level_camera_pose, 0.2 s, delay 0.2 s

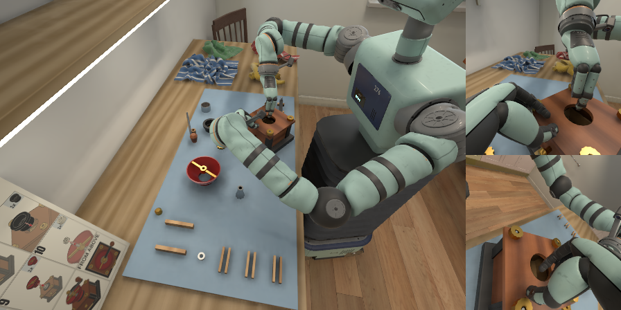R 123 479 614, 0 100 0, -2 0 -100, 15, tips 12 21 104, 13 60 105, 5 36 62. L 71 483 552, 65 68 33, 43 3 -90, 4, tips 15 -30 103, 15 -55 105, 5 -37 59. Camera 594, 0 76 66, 100 0 0
R531620404500600500498500400015t500500500i500500500m500500500 L518621388565568533543503410004t500500500i500500500m500500500

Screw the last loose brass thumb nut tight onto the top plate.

R528620405500600500498500400018t500498500i501500500m500500501 L518624387565569531543500410000t498500500i499509498m500500501
